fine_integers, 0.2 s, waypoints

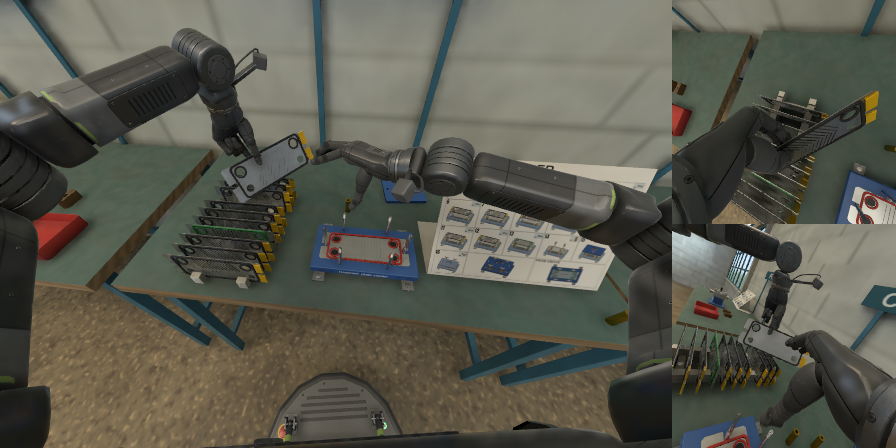R 481 -19 236, 23 54 -81, 58 59 56, 96, tips 15 -17 120, 21 109 123, 4 111 123, -13 111 119, -27 104 102. L 595 170 227, -20 -35 -91, -73 -57 38, 0, tips 15 -39 123, 24 -53 126, 7 -53 124, -10 -42 56, -22 -42 51. Base. Head -3 46. Camera 91 -4 539, 67 -3 -75, -5 -100 0
48119,-1923,23634,10348,27708,9664,9600,1530,-1737,12022,2107,10912,12280,428,11147,12296,-1303,11122,11908,-2689,10408,10221,59534,17047,22696,24694,-11559,-418,0,1512,-3902,12348,2412,-5251,12550,683,-5294,12444,-993,-4194,5630,-2181,-4152,5137,0,0,0,-473,8040

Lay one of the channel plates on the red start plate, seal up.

48593,-868,24708,8393,27845,10807,9559,1522,-1704,12077,2183,11242,12101,430,11144,12301,-1302,11138,11903,-2755,10689,10015,57101,15821,22932,24797,-9446,-519,7,1694,-5837,11513,2071,-4168,12155,528,-4545,12022,-1045,-4150,5636,-2100,-4063,5208,-7,15,1,-481,8032
